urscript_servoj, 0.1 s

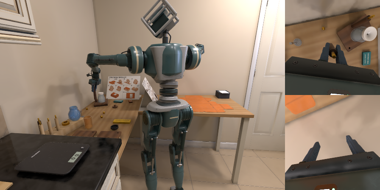R joints 107 49 -109 59 -97 68 -136, 646 -477 372, 41 -25 -88, 52 85 0, 80. L joints 95 57 -119 66 86 -57 55, 568 515 200, 25 23 -94, 65 -76 -1, 19. Torso joints 499. Base. Camera -914 450 536, 92 -27 -28, -29 -96 -3
servoj([1.8616, 0.8513, -1.9101, 1.0320, -1.6863, 1.1893, -2.3815]) # right
rq_move(69) # right
servoj([1.6538, 0.9918, -2.0688, 1.1528, 1.4931, -0.9894, 0.9552]) # left
rq_move(211) # left
set_torso([0.499])
set_base([0.000, 0.000, 0.0000])

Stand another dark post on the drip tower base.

servoj([1.8626, 0.8525, -1.9100, 1.0340, -1.6864, 1.1897, -2.3810]) # right
servoj([1.6269, 0.8311, -2.0893, 1.0337, 1.5576, -0.9710, 0.9443]) # left
rq_move(255) # left
set_base([0.000, 0.000, -0.0003])
